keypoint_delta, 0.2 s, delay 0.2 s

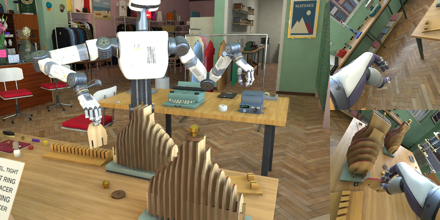R -331 403 1306, 4 100 -1, 67 -4 -74, 2, tips 15 40 124, 22 58 125, 5 57 124, -10 40 66, -21 39 59. L 451 291 1658, 0 100 0, -65 0 76, 23, tips 15 -28 124, 23 -66 126, 6 -66 125, -10 -40 66, -22 -39 60. Base. Camera 637, 0 26 97, 100 1 0

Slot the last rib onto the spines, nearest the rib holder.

R545489510506501492508500510t499507498i500497499m499497499r500500500l500500500 L500500500497500503503500496t500501500i499500500m500500500r500500501l500500500 B500500500
